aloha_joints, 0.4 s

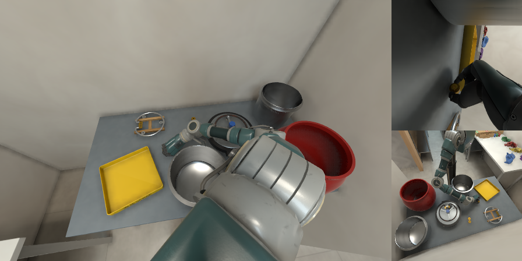R joints -1 47 -24 86 112 -45 -152, 462 -214 17, 72 24 -66, -31 95 1, 11, tips 16 29 124, 15 66 125, 6 45 63, -10 43 56, -22 42 51. Torso joints 774. Base. Head -48 56. Camera 99 -57 733, 37 -41 -83, -74 -67 0
[-0.012, 0.825, -0.426, 1.493, 1.954, -0.780, -2.649, 0.12, 0.016, 0.029, 0.124, 0.015, 0.066, 0.125, 0.006, 0.045, 0.063, -0.010, 0.043, 0.056, -0.022, 0.042, 0.051, 0.774, 0.000, 0.000, 0.000, -0.838, 0.976]

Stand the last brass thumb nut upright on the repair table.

[-0.011, 0.824, -0.427, 1.490, 1.953, -0.781, -2.648, 0.17, 0.016, 0.025, 0.124, 0.015, 0.070, 0.125, 0.006, 0.045, 0.064, -0.010, 0.043, 0.057, -0.021, 0.041, 0.051, 0.774, 0.000, 0.000, 0.000, -0.837, 0.976]
